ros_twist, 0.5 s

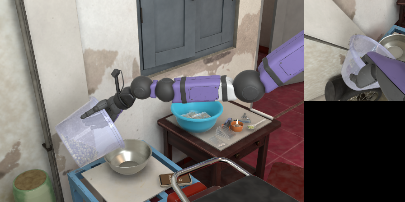R 600 536 312, 31 92 -22, 62 -38 -69, 0, tips 16 44 121, 22 60 122, 4 53 122, -12 50 118, -28 64 107. Base. Camera -364 983 900, 70 -54 -46, -62 -78 -4

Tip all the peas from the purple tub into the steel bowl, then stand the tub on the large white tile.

twist: {linear: {x: 0.000, y: 0.000, z: 0.000}, angular: {x: 0.00, y: 0.00, z: 0.00}}
gripper: {position: 0.000}
thumb: {thumb_x: 0.000, thumb_y: 0.000, thumb_z: 0.000}
index: {index_x: 0.000, index_y: 0.000, index_z: 0.000}
middle: {middle_x: 0.000, middle_y: 0.000, middle_z: 0.000}
ring: {ring_x: 0.000, ring_y: 0.000, ring_z: 0.000}
little: {little_x: 0.000, little_y: 0.000, little_z: 0.000}
cmd_vel: {linear: {x: 0.000, y: 0.000}, angular: {z: 0.000}}
